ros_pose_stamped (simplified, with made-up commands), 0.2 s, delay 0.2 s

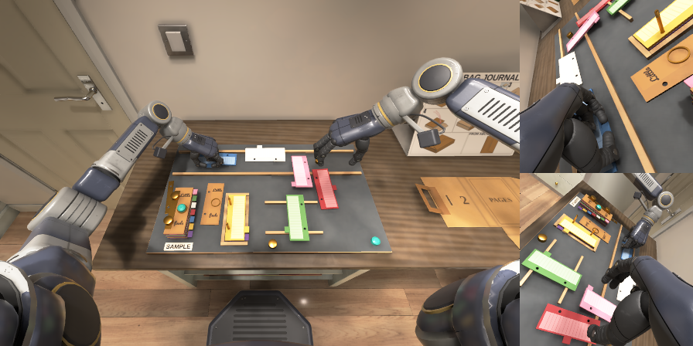R 442 -196 1068, 0 0 -100, 8 100 0, 63, tips 15 8 124, 24 86 125, 6 86 125, -10 40 66, -22 39 60. L 551 173 899, -1 0 -100, 0 100 0, 5, tips 18 -32 106, 18 -60 108, 6 -44 68, -10 -40 61, -21 -39 55. Base. Head 0 54. Camera 107 -1 1478, 58 0 -81, 0 -100 0
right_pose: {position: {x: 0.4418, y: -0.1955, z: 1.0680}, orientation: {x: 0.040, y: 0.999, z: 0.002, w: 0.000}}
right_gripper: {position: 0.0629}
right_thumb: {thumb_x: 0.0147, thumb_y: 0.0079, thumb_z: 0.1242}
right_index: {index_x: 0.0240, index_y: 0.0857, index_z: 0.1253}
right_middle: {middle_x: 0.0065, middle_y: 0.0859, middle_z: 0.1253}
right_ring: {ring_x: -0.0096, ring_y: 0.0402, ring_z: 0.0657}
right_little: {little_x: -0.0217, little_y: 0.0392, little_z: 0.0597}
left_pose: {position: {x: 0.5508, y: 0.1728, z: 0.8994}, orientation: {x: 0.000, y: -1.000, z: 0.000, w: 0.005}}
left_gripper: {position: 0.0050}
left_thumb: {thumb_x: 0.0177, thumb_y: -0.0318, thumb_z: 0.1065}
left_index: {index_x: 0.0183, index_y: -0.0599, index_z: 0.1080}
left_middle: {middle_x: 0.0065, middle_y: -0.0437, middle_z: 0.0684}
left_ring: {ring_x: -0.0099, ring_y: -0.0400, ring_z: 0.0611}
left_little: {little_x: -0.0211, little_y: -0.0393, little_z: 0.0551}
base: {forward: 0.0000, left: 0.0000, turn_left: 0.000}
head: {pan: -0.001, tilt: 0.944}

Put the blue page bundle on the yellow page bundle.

right_pose: {position: {x: 0.4417, y: -0.1954, z: 1.0681}, orientation: {x: 0.040, y: 0.999, z: 0.002, w: 0.000}}
right_gripper: {position: 0.0628}
right_thumb: {thumb_x: 0.0148, thumb_y: 0.0079, thumb_z: 0.1242}
right_index: {index_x: 0.0235, index_y: 0.0862, index_z: 0.1253}
right_middle: {middle_x: 0.0065, middle_y: 0.0863, middle_z: 0.1253}
right_little: {little_x: -0.0215, little_y: 0.0392, little_z: 0.0598}
left_pose: {position: {x: 0.5512, y: 0.1720, z: 0.9475}, orientation: {x: 0.018, y: -1.000, z: 0.000, w: 0.005}}
left_gripper: {position: 0.0006}
left_thumb: {thumb_x: 0.0177, thumb_y: -0.0340, thumb_z: 0.1050}
left_index: {index_x: 0.0186, index_y: -0.0562, index_z: 0.1064}
left_middle: {middle_x: 0.0065, middle_y: -0.0437, middle_z: 0.0649}
left_ring: {ring_x: -0.0099, ring_y: -0.0405, ring_z: 0.0589}
left_little: {little_x: -0.0210, little_y: -0.0397, little_z: 0.0533}
base: {forward: 0.0001, left: 0.0001, turn_left: 0.000}
